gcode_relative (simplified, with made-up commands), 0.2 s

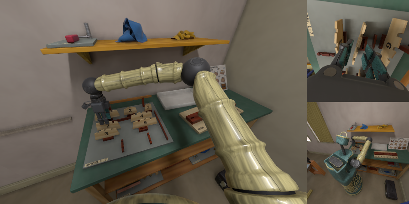R 590 312 1024, 0 0 -100, 99 13 0, 35. Base. Head 1 36. Camera 138 2 1485, 81 2 -58, 2 -100 0

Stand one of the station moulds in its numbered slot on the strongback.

G91 G1 X0.3 Y-0.1 Z-4.9
